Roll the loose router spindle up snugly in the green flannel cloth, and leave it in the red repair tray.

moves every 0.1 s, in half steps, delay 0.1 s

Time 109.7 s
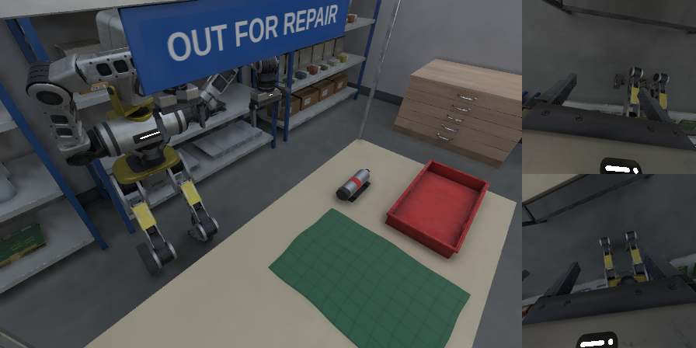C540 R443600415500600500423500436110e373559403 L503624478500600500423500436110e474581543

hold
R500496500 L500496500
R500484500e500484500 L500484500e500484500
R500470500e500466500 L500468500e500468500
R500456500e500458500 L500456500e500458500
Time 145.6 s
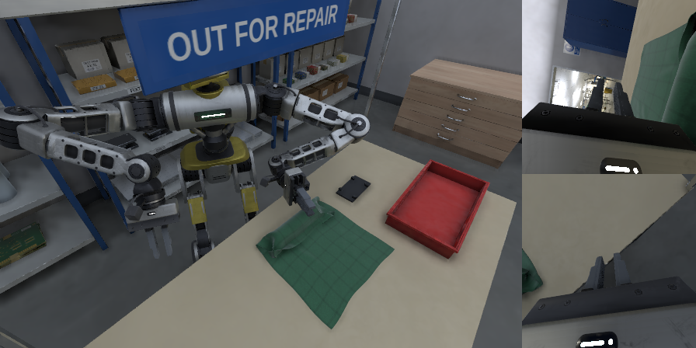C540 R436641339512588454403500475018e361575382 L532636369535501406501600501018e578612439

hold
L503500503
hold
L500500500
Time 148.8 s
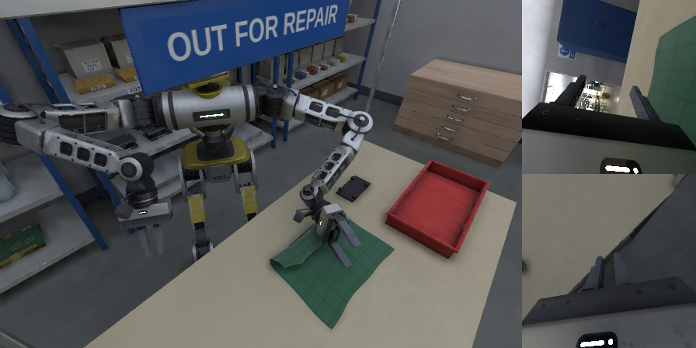C540 R434641340511588454403500477018e360575382 L558642337532502405499600501080e579609440

hold
hold
hold
L495482507
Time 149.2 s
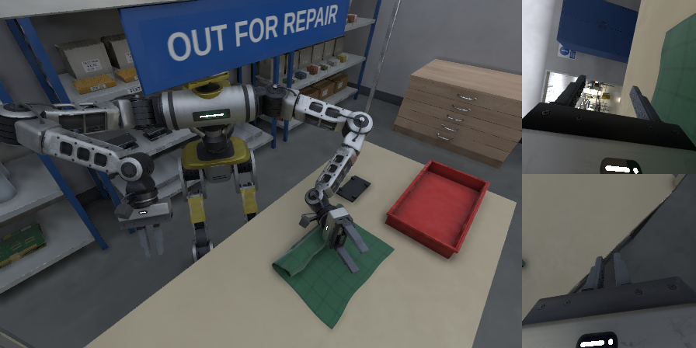C540 R434641340511588454403500477018e360575382 L559642336532501405499600501080e579609440

L485466516
L461470540496500498500
L440490562
L432500571
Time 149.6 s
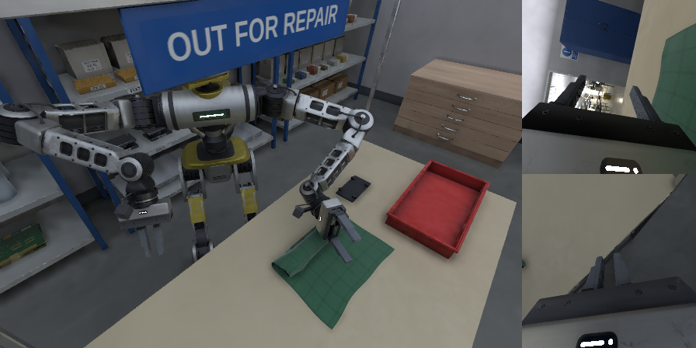C540 R434641340511588454403500477018e360575382 L551638344532500405500600500080e580609443

L434504567499500499500e496512496
L452516548
L473524527499500499500
L488520511
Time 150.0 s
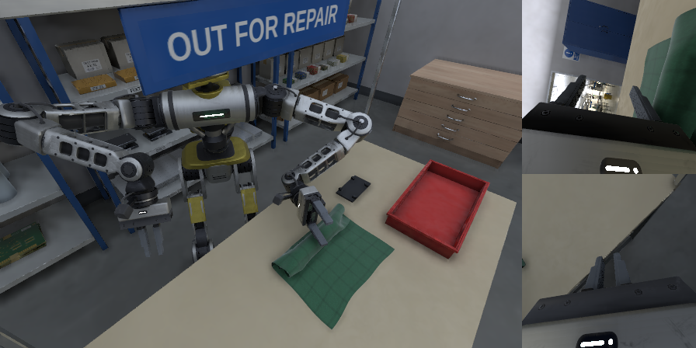C540 R434641340511588454403500477018e360575382 L541641355532499405501600499080e579612442

hold
L499502501
hold
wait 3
L500508500
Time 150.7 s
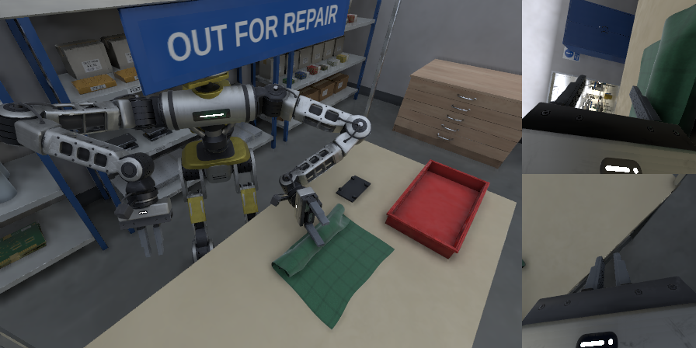C540 R434641340511588454403500477018e360575382 L540642355532499405501600499080e579612442

L504514496
L518518481
L533518465
L544516456
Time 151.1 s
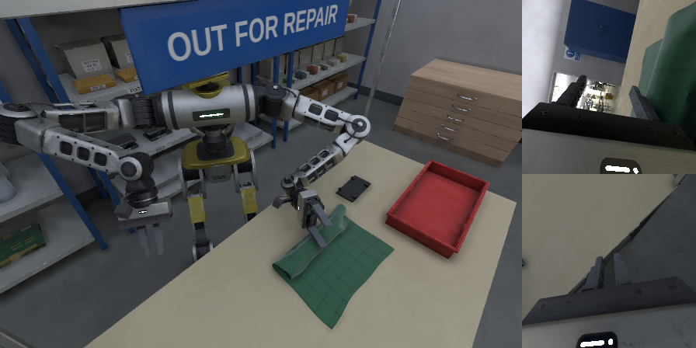C540 R434641340511588454403500477018e360574382 L544642351532498405501600498077e579612442

L548516452
L550514451
L550514451
L551514449
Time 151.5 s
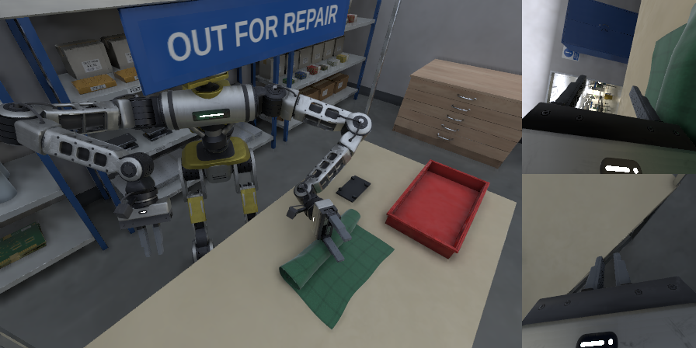C540 R434641340511588454403500477018e360575382 L554641340532499405501600499079e579610441

L553514451
L551514452
L551512452
L551512452
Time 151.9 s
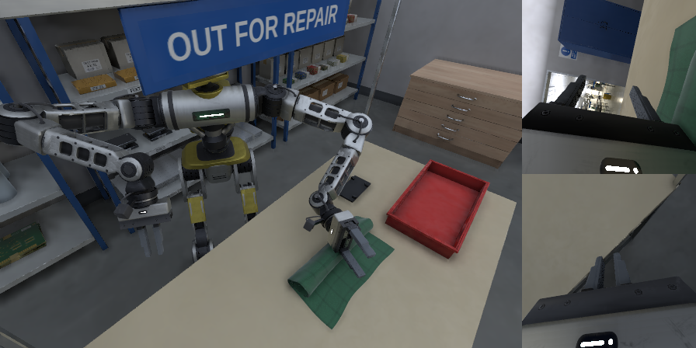C540 R434641340511588454403500477018e360575382 L565641330533500405500600501080e578610438

L550510453
L544508459
L535508467
L521508481
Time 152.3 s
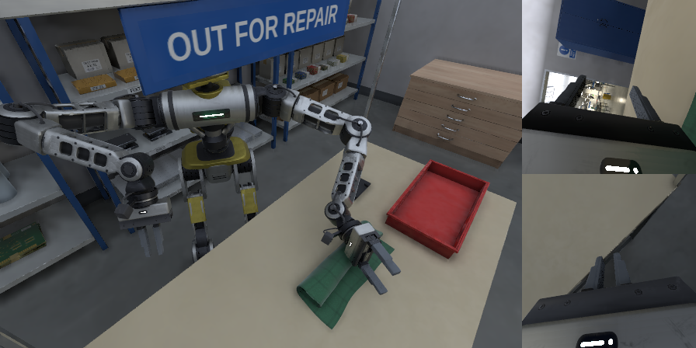C540 R434641340511588454403500477018e360575382 L574642320533501406500600500080e576611434

hold
hold
hold
L492486509
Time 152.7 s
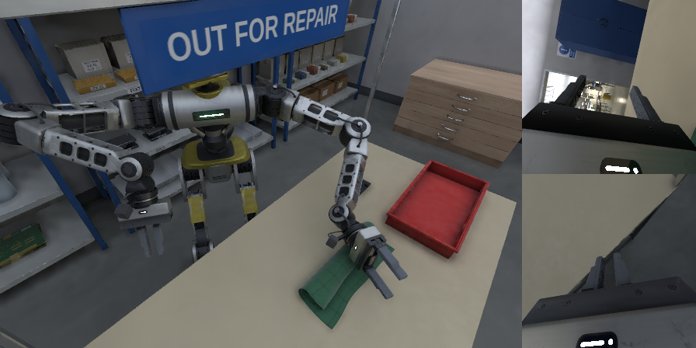C540 R434641340511588454403500477018e360575382 L574642319533501405500600500080e576611434

L482474522
L461476543
L440492562496500498500
L434502570
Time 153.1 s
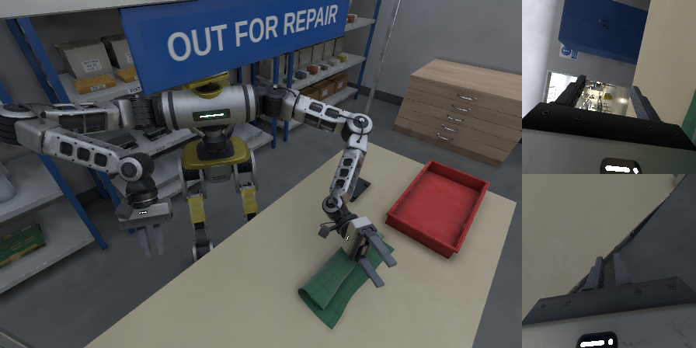C540 R434641340511588454403500477018e360575382 L566638328533499405501600499080e578610439

L435506566e507502520
L453516547
L474524525
L490520509
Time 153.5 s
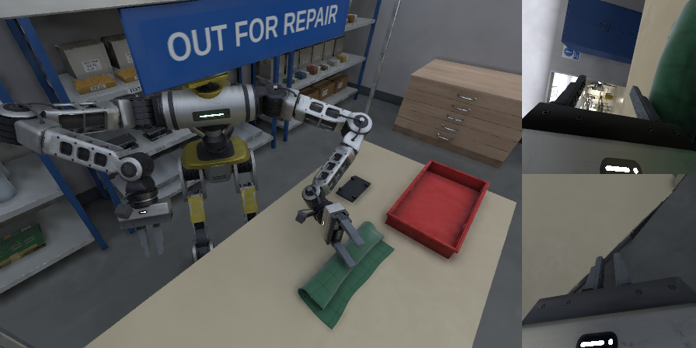C540 R434641340511588454403500477018e360574382 L556641339533498405501600499079e579611442

hold
L497506500
hold
L500508500
L500514500
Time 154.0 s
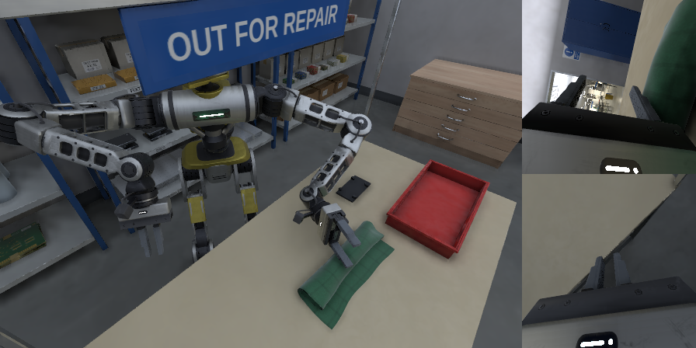C540 R434641340511588454403500477018e360574382 L556642339533498406501600498079e579612442

L502518496
L517518480
L533516465
L542516454
